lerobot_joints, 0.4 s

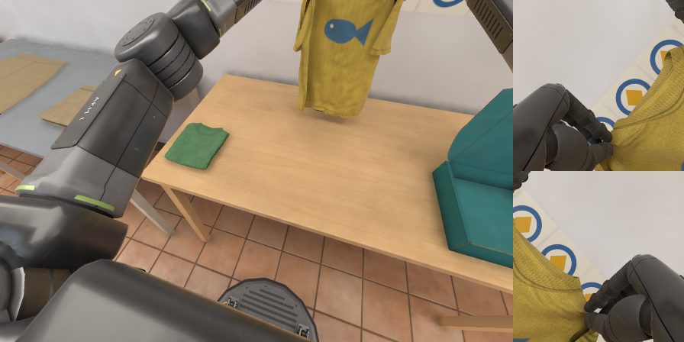R joints 101 12 -70 44 42 -37 25, 804 -96 452, 71 0 -71, 68 27 68, 0, tips 16 39 125, 22 51 126, 2 49 126, -13 47 121, -28 49 110. L joints 102 11 -71 44 41 -37 25, 804 88 453, 71 1 -71, -68 28 -68, 0, tips 16 -37 125, 22 -51 126, 6 -48 126, -13 -47 122, -28 -49 109. Torso joints 285. Base. Head 18 51. Camera 89 24 567, 56 20 -80, 32 -95 -2
{"right_j1.pos": 101.2, "right_j2.pos": 12.0, "right_j3.pos": -70.4, "right_j4.pos": 44.3, "right_j5.pos": 41.5, "right_j6.pos": -36.8, "right_j7.pos": 25.0, "right_grip.pos": 0, "right_thumb_x.pos": 16.2, "right_thumb_y.pos": 38.6, "right_thumb_z.pos": 124.9, "right_index_x.pos": 22.2, "right_index_y.pos": 51.4, "right_index_z.pos": 126.0, "right_middle_x.pos": 1.7, "right_middle_y.pos": 48.5, "right_middle_z.pos": 126.3, "right_ring_x.pos": -13.0, "right_ring_y.pos": 46.8, "right_ring_z.pos": 121.2, "right_little_x.pos": -27.8, "right_little_y.pos": 49.3, "right_little_z.pos": 109.5, "left_j1.pos": 101.6, "left_j2.pos": 10.9, "left_j3.pos": -70.9, "left_j4.pos": 43.6, "left_j5.pos": 40.9, "left_j6.pos": -37.1, "left_j7.pos": 25.5, "left_grip.pos": 0, "left_thumb_x.pos": 16.2, "left_thumb_y.pos": -37.5, "left_thumb_z.pos": 124.8, "left_index_x.pos": 21.6, "left_index_y.pos": -51.0, "left_index_z.pos": 125.8, "left_middle_x.pos": 5.6, "left_middle_y.pos": -48.5, "left_middle_z.pos": 126.5, "left_ring_x.pos": -12.8, "left_ring_y.pos": -46.9, "left_ring_z.pos": 121.7, "left_little_x.pos": -28.1, "left_little_y.pos": -48.7, "left_little_z.pos": 109.3, "t1.pos": 285.4, "forward.pos": 0.0, "left.pos": 0.0, "turn_left.pos": 0.0, "pan.pos": 18.5, "tilt.pos": 50.9}

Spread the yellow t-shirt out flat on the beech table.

{"right_j1.pos": 101.2, "right_j2.pos": 12.0, "right_j3.pos": -70.4, "right_j4.pos": 44.3, "right_j5.pos": 41.5, "right_j6.pos": -36.9, "right_j7.pos": 25.0, "right_grip.pos": 0, "right_thumb_x.pos": 19.0, "right_thumb_y.pos": 71.7, "right_thumb_z.pos": 108.4, "right_index_x.pos": 18.8, "right_index_y.pos": 31.9, "right_index_z.pos": 117.1, "right_middle_x.pos": 4.4, "right_middle_y.pos": 38.3, "right_middle_z.pos": 120.7, "right_ring_x.pos": -12.9, "right_ring_y.pos": 46.6, "right_ring_z.pos": 121.1, "right_little_x.pos": -27.8, "right_little_y.pos": 49.3, "right_little_z.pos": 109.5, "left_j1.pos": 101.6, "left_j2.pos": 10.9, "left_j3.pos": -70.9, "left_j4.pos": 43.6, "left_j5.pos": 40.9, "left_j6.pos": -37.1, "left_j7.pos": 25.5, "left_grip.pos": 0, "left_thumb_x.pos": 19.2, "left_thumb_y.pos": -70.7, "left_thumb_z.pos": 108.9, "left_index_x.pos": 19.0, "left_index_y.pos": -31.2, "left_index_z.pos": 116.9, "left_middle_x.pos": 5.2, "left_middle_y.pos": -38.3, "left_middle_z.pos": 120.7, "left_ring_x.pos": -12.8, "left_ring_y.pos": -47.7, "left_ring_z.pos": 121.7, "left_little_x.pos": -28.0, "left_little_y.pos": -49.5, "left_little_z.pos": 109.3, "t1.pos": 285.4, "forward.pos": 0.0, "left.pos": 0.2, "turn_left.pos": 0.0, "pan.pos": 18.5, "tilt.pos": 50.9}
